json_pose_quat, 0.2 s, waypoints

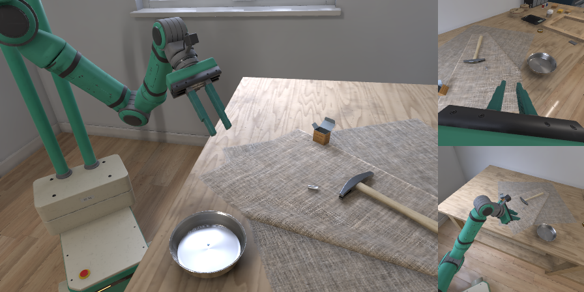R 501 367 149, 73 7 -68, -4 -99 -14, 30. Camera 1070 70 519, -74 38 -55, 49 87 -6
{"arm": {"position": [0.501, 0.367, 0.149], "rotation": [0.058, -0.916, 0.047, -0.395], "gripper": 0.030}}

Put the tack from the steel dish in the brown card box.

{"arm": {"position": [0.544, 0.337, 0.136], "rotation": [0.032, -0.913, 0.070, -0.400]}}
